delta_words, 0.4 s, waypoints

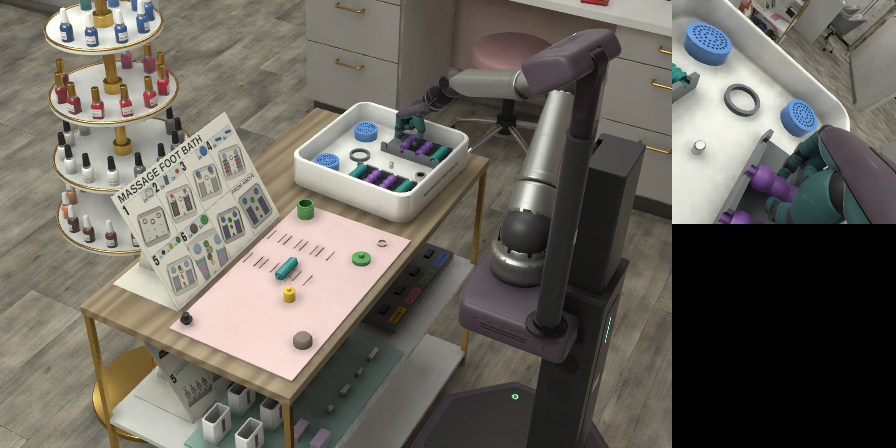R 201 1408 2266, 1 100 1, -84 0 54, 11, tips 16 28 124, 15 64 125, 6 45 62, -10 42 56, -22 41 51. Base. Camera 1474, 0 60 80, 100 0 0

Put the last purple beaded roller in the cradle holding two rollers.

R down 10 away 1 close 11t501511497i501490497m500500500r500500500l500500500 B500500500
